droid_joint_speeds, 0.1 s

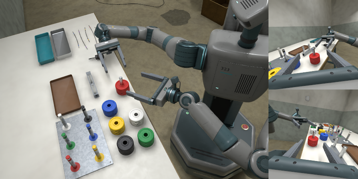R joints 117 145 -85 108 -33 89 -64, 172 -582 79, 74 62 -26, 64 -77 0, 90. L joints 74 -12 -82 113 -144 32 41, 271 -425 107, -19 -97 -12, -98 20 0, 120. Torso joints 444. Camera 895 -133 875, -58 -29 -76, -35 93 -9

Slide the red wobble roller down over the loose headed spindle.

[0.00, 0.00, 0.00, 0.00, 0.00, 0.00, 0.00, 0.30, 0.04, 0.05, 0.03, 0.06, 0.04, 0.01, 0.02, 0.06, 0.000]
